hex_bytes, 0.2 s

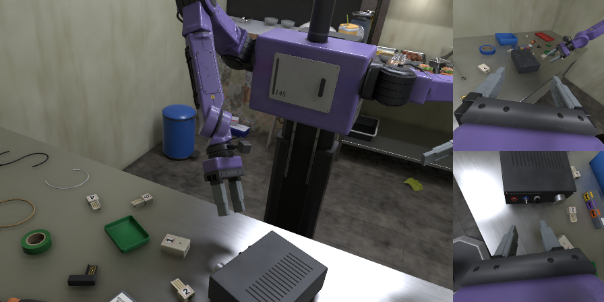R 52 553 675, 25 76 -60, -67 -32 -67, 47. L 487 387 632, -91 30 -29, -31 -3 95, 94. Base. Camera 645, 4 51 86, 100 -7 0

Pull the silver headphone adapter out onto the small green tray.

7FB80480880B7E97F2883800800800800800800000800800800
